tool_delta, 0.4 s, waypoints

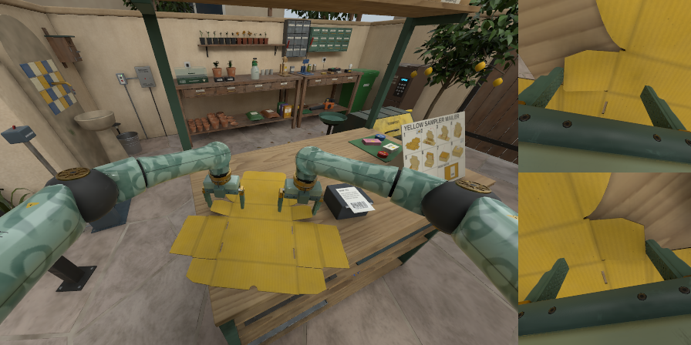R 133 472 407, -3 100 1, 100 4 -9, 110. L -121 474 434, 1 100 0, 100 -1 -8, 110. Base. Head 0 37. Camera 513, 0 60 80, 100 0 0

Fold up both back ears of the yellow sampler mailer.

R500512508516500499500 L500488508484500501500 B500500500
